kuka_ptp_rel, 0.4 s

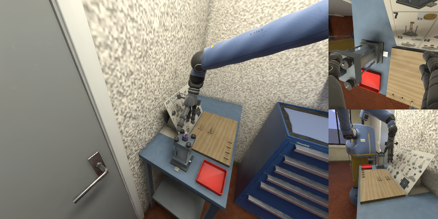R joints 125 18 -126 102 -54 47 -165, 681 0 171, -32 12 -94, 88 -33 -35, 152, tips 0 -96 175, 15 91 178, -15 91 178. Torso joints 633. Base. Camera 143 15 618, 81 17 -56, 20 -98 0

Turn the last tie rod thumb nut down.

PTP_REL {A1 0.23, A2 0.26, A3 -1.53, A4 -1.57, A5 -0.30, A6 0.89, A7 -2.44}
GRIP(146.8)
SET_thumb({thumb_x 0.0, thumb_y 2.3, thumb_z 1.9})
